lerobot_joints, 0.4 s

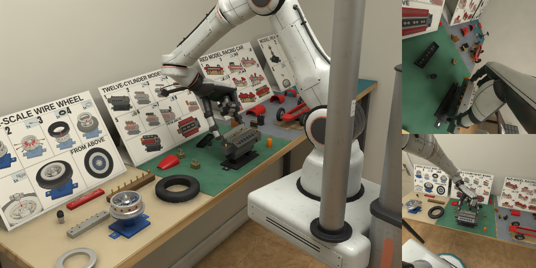R joints -13 25 103 -69 100 64, 506 -35 114, -48 -13 -87, 25 -97 1, 81, tips 22 -2 177, 21 137 178, 9 64 89, -15 61 79, -32 59 72. Torso joints 527. Base. Camera -509 821 641, 75 -54 -38, -60 -80 -5
{"j1.pos": -13.2, "j2.pos": 24.7, "j3.pos": 103.2, "j4.pos": -69.0, "j5.pos": 100.1, "j6.pos": 63.6, "grip.pos": 60, "thumb_x.pos": 22.2, "thumb_y.pos": -2.1, "thumb_z.pos": 177.0, "index_x.pos": 21.2, "index_y.pos": 136.8, "index_z.pos": 178.3, "middle_x.pos": 8.9, "middle_y.pos": 64.2, "middle_z.pos": 89.4, "ring_x.pos": -14.7, "ring_y.pos": 60.6, "ring_z.pos": 79.1, "little_x.pos": -31.5, "little_y.pos": 59.2, "little_z.pos": 72.0, "t1.pos": 526.9, "forward.pos": 0.0, "left.pos": 0.0, "turn_left.pos": 0.0}

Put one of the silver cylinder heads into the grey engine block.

{"j1.pos": -13.3, "j2.pos": 25.1, "j3.pos": 102.8, "j4.pos": -69.0, "j5.pos": 100.3, "j6.pos": 63.6, "grip.pos": 48, "thumb_x.pos": 21.2, "thumb_y.pos": 24.0, "thumb_z.pos": 178.0, "index_x.pos": 22.4, "index_y.pos": 111.3, "index_z.pos": 180.5, "middle_x.pos": 9.0, "middle_y.pos": 64.2, "middle_z.pos": 89.5, "ring_x.pos": -14.9, "ring_y.pos": 61.3, "ring_z.pos": 79.0, "little_x.pos": -30.9, "little_y.pos": 59.1, "little_z.pos": 71.8, "t1.pos": 527.0, "forward.pos": -0.1, "left.pos": -0.1, "turn_left.pos": 0.0}
